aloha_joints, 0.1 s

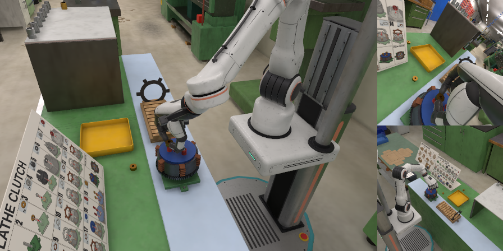R joints -30 5 121 -63 82 98, 489 85 960, -1 -2 -100, 31 -95 2, 9, tips 25 45 154, 25 86 157, 9 64 89, -15 61 79, -31 59 72. Torso joints 488. Base. Camera 642 705 1498, -26 -77 -59, -95 30 4
[-0.516, 0.083, 2.114, -1.108, 1.432, 1.703, 0.06, 0.025, 0.045, 0.154, 0.025, 0.086, 0.157, 0.009, 0.064, 0.089, -0.015, 0.061, 0.079, -0.031, 0.059, 0.072, 0.488, 0.000, 0.000, 0.000]

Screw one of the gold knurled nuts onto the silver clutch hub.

[-0.517, 0.086, 2.116, -1.107, 1.427, 1.710, 0.00, 0.025, 0.049, 0.153, 0.026, 0.082, 0.155, 0.009, 0.064, 0.089, -0.015, 0.061, 0.079, -0.030, 0.059, 0.072, 0.488, 0.000, 0.000, 0.000]
